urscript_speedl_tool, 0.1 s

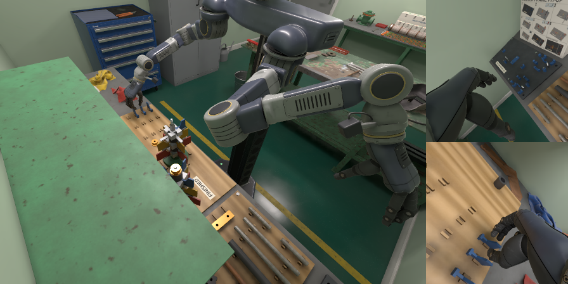R -381 706 903, -3 100 8, -62 5 -78, 23, tips 15 28 124, 23 66 125, 6 66 125, -10 40 66, -21 39 60. L 352 368 200, 0 100 0, -52 0 86, 96, tips 15 12 123, 21 -106 124, 4 -106 125, -13 -107 122, -28 -104 102. Base. Camera 791, 5 74 68, 100 -7 0

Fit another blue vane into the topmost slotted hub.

speedl(in_tool([-0.067, 0.037, -0.007, -0.09, 0.19, 0.43]), a=5) # right
rq_move(194) # right
set_thumb([0.000, 0.000, 0.000]) # right
set_index([0.000, 0.000, 0.000]) # right
set_middle([0.000, 0.000, 0.000]) # right
set_ring([0.000, 0.000, 0.000]) # right
set_little([0.000, 0.000, 0.000]) # right
speedl(in_tool([0.000, 0.000, 0.000, 0.00, 0.00, 0.00]), a=5) # left
rq_move(0) # left
set_thumb([0.000, 0.000, 0.000]) # left
set_index([0.000, 0.000, 0.000]) # left
set_middle([0.000, 0.000, 0.000]) # left
set_ring([0.000, 0.000, 0.000]) # left
set_little([0.000, 0.000, 0.000]) # left
set_base([0.000, 0.000, 0.00])
